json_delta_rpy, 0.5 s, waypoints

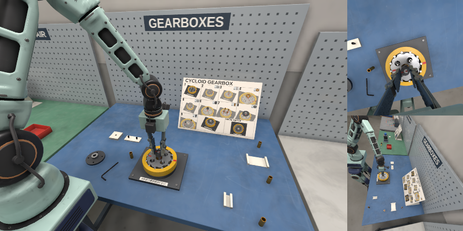R 357 -185 106, 0 0 -100, 3 -100 0, 27. Base. Camera -81 -398 584, 80 25 -54, 28 -96 -3

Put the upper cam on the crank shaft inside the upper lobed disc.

{"arm": {"position": {"x": -0.1, "y": -0.2, "z": -11.6}, "rotation": {"roll": 0.0, "pitch": -0.1, "yaw": 0.0}, "grip": 0.12}, "base": {"forward": -0.1, "left": -0.1, "turn_left": 0.0}}
